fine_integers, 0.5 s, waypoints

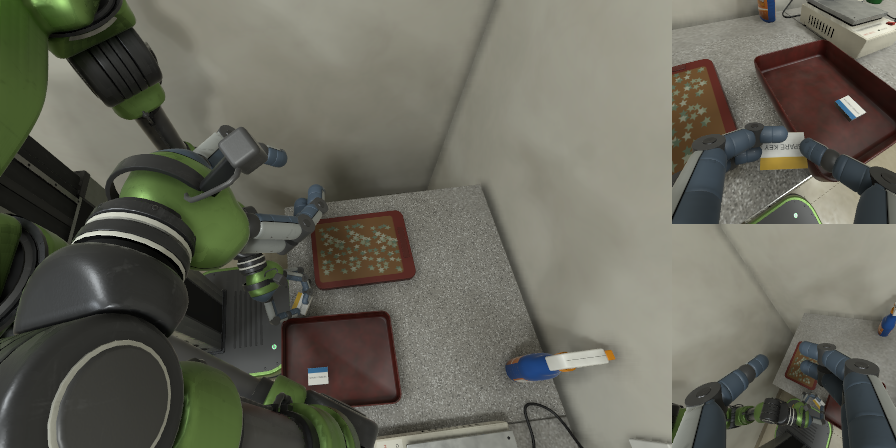R 399 -175 1460, 55 57 -61, 48 -82 -32, 33, tips 0 -26 145, 12 25 147, -12 25 147. L 355 -158 941, 66 -39 -64, -54 -84 -5, 23, tips 0 24 129, 12 -5 130, -12 -28 130. Camera 431 -369 1732, 2 46 -89, 99 -12 -4
39885,-17505,145952,-23967,-4580,-9864,3325,0,-2550,14519,1152,2485,14698,-1151,2485,14698,35496,-15837,94117,25665,-7795,12194,2340,0,2364,12876,1151,-540,12999,-1152,-2832,13044

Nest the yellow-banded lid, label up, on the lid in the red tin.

39890,-17488,145947,-23964,-4581,-9865,3337,0,-2578,14525,1151,2473,14704,-1152,2473,14704,35901,-23417,93833,20787,-14100,10008,2100,0,2221,12787,1151,-530,13005,-1152,-2658,13004
